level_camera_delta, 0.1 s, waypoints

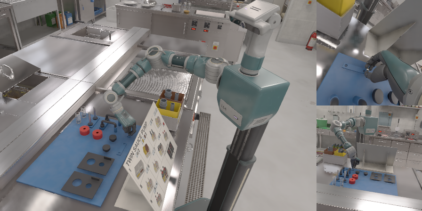R -95 850 965, 0 100 1, 88 0 -47, 8, tips 15 36 124, 24 60 126, 6 59 124, -10 41 62, -21 40 55. Base. Camera 892, 5 57 82, 100 -8 0

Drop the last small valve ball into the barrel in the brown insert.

R526412524499501500492t501504499i500497499m500499500r500500500l500500500 B500500500
